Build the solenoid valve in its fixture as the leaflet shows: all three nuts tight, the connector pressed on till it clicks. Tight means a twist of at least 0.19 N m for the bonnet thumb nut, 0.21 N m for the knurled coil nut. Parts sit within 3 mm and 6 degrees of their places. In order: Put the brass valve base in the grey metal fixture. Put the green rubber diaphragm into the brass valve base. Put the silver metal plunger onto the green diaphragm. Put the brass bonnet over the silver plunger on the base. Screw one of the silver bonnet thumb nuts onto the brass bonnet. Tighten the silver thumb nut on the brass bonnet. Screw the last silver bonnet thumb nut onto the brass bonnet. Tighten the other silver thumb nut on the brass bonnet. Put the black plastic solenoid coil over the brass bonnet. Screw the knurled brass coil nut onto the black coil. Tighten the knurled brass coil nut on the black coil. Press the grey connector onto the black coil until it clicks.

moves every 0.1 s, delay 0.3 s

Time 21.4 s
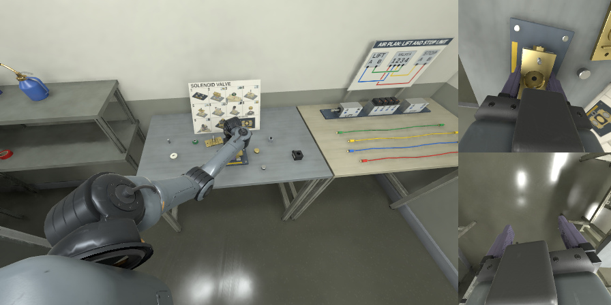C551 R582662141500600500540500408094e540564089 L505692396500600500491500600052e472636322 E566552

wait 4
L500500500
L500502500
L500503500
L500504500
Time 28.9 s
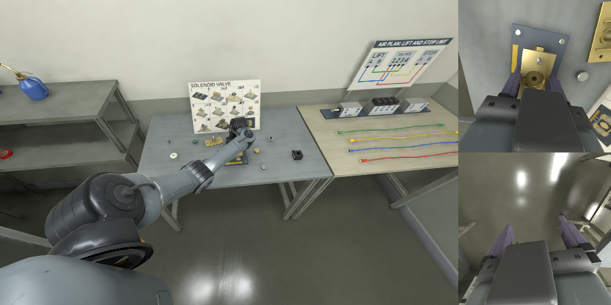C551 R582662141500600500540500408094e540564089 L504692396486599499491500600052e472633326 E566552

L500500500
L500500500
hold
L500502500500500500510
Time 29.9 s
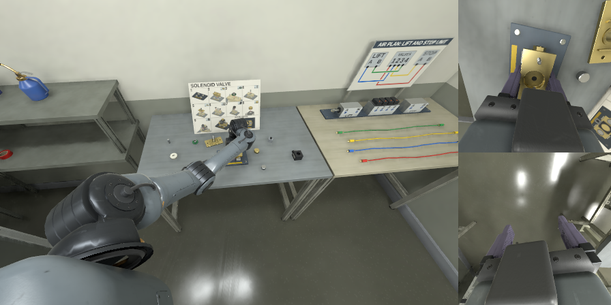C551 R582662141500600500540500408094e540564089 L504693396486599499491500600052e473633326 E566552

hold
hold
hold
L500500499
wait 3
L499482501500500497500
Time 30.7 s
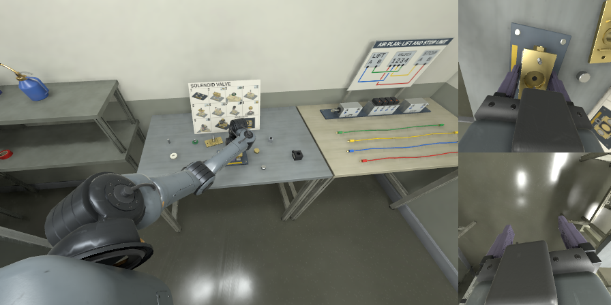C551 R582662141500600500540500408094e540564089 L504693396486599499491500600061e473633326 E566552

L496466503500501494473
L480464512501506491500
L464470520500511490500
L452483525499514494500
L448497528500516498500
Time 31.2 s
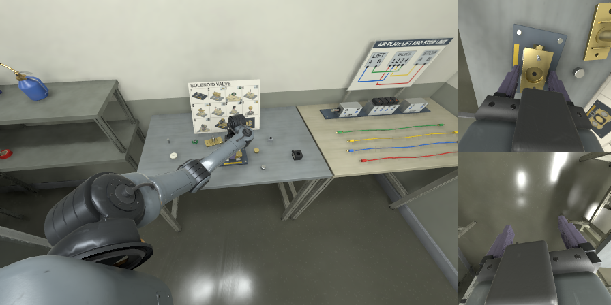C551 R583662141500600500540500408094e540564089 L503686396491600499492500600061e467633328 E566552

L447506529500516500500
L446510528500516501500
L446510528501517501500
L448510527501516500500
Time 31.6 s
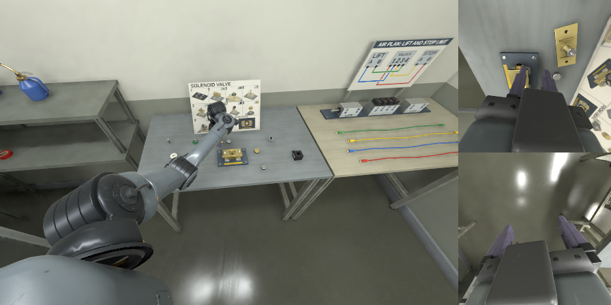C551 R583662141500600500540500408094e540564089 L484678407500600500512500599034e457633331 E566552

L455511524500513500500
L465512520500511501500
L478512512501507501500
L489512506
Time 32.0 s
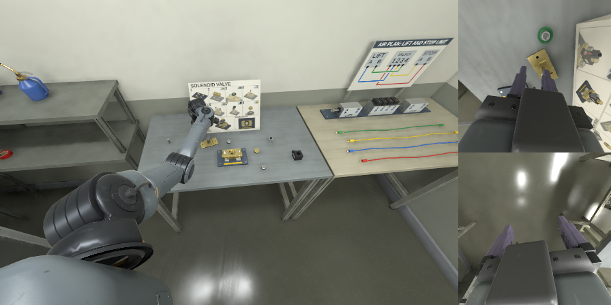C551 R582662141500600500540500408094e540564089 L461683420501600499537500593034e455630335 E566552

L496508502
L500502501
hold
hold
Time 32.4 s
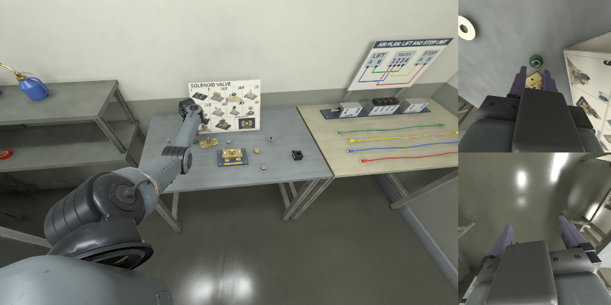C551 R582662141500600500540500408094e540564089 L450688425500600499547501588034e453625339 E566552

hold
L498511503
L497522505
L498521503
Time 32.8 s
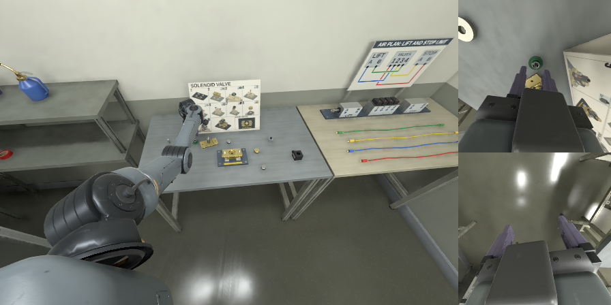C551 R582662141500600500540500408094e540564089 L450689426500600500546500589034e454625340 E566552

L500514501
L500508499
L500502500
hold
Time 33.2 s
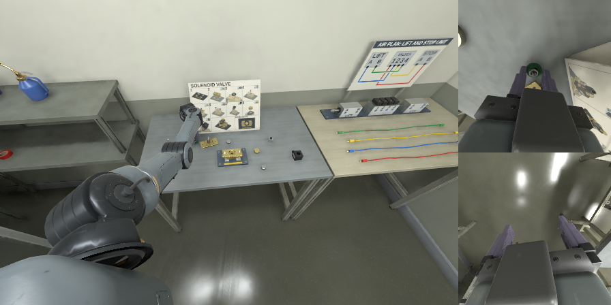C551 R582662141500600500540500408094e540564089 L449696427500600500546501589034e454622342 E566552

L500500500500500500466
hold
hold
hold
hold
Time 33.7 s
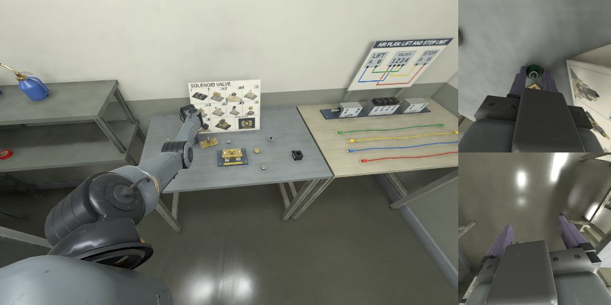C551 R582662141500600500540500408094e540564089 L449698427500600500546500589034e454622342 E566552

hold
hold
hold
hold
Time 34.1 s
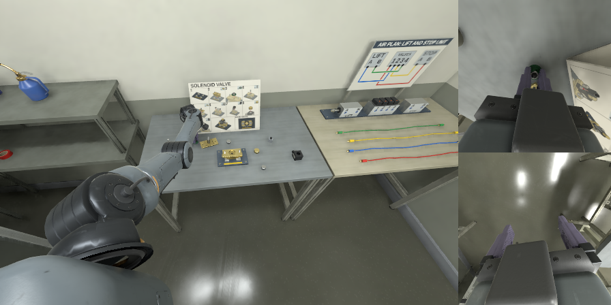C551 R582662141500600500540500408094e540564089 L449698427500600500546500589016e454622342 E566552

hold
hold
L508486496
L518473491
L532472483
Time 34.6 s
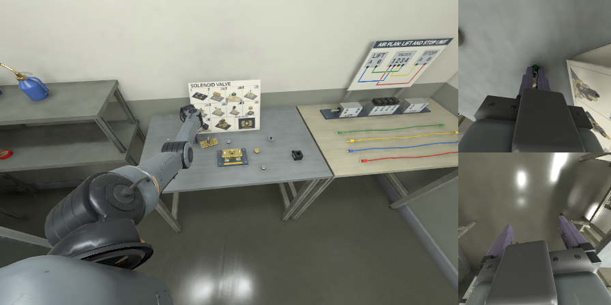C551 R582662141500600500540500408094e540564089 L449698427500600500546500589012e454622342 E566552

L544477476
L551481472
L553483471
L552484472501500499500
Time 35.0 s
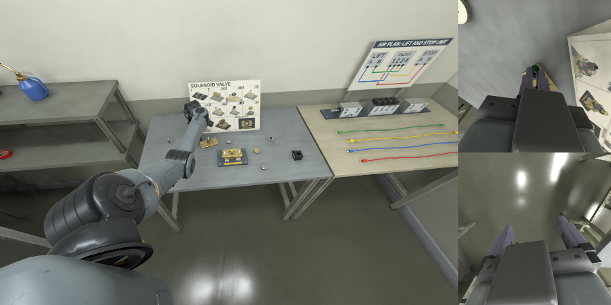C551 R582662141500600500540500408094e540564089 L459687421500600500546500589012e456628337 E566552

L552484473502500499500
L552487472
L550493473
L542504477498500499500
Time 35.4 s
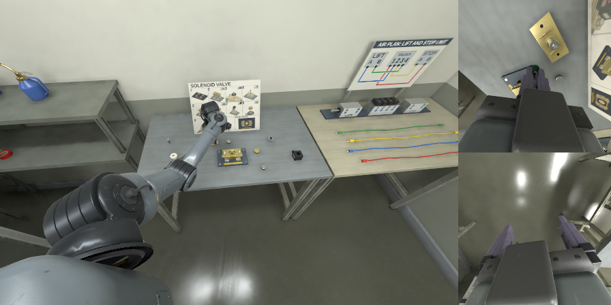C551 R582662141500600500540500408094e540564089 L482680409500600502546498589012e457635329 E566552

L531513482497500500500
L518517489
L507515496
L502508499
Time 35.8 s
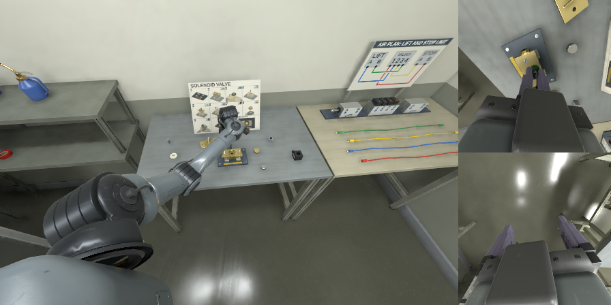C551 R583662141500600500540500408094e540564089 L501679398500600501546499589012e460637326 E566552

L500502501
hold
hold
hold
